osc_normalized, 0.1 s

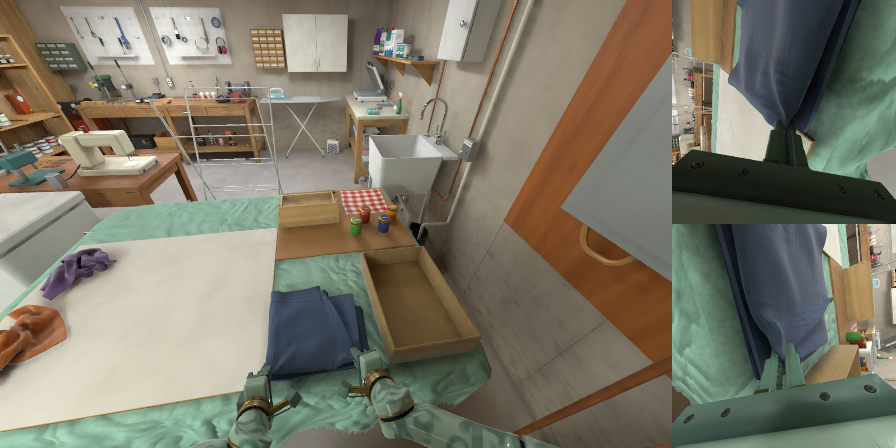R 389 -105 847, 79 21 -58, 59 2 81, 6. L 376 136 843, 80 0 -60, -60 -3 -80, 4. Base. Head -8 38. Camera 112 -12 1539, 78 -11 -62, -14 -99 0

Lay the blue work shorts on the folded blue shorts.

[-0.007, 0.001, -0.002, 0.000, 0.000, 0.000, 0.92, -0.009, -0.002, -0.001, 0.005, -0.006, 0.001, 1.00, 0.000, 0.000, 0.000, 0.000, 0.000]
